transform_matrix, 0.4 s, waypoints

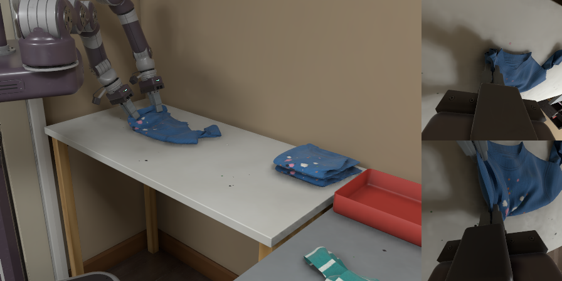R 357 254 46, 47 -14 -87, 38 -86 34, 8. L 464 306 43, 14 -31 -94, 38 -86 34, 7. Base. Camera -8 -1360 624, 36 85 -38, 92 -39 0
right matrix: 0.797 0.382 0.467 0.357 0.494 -0.858 -0.140 0.254 0.347 0.342 -0.873 0.046; gripper: 0.008
left matrix: 0.914 0.382 0.136 0.464 0.405 -0.859 -0.314 0.306 -0.003 0.342 -0.940 0.043; gripper: 0.007
base: 0.000 0.000 0.000

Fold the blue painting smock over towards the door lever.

right matrix: 0.804 0.388 0.450 0.353 0.477 -0.873 -0.101 0.263 0.354 0.296 -0.887 0.044; gripper: 0.000
left matrix: 0.916 0.384 0.117 0.460 0.401 -0.875 -0.271 0.315 -0.002 0.295 -0.955 0.042; gripper: 0.000
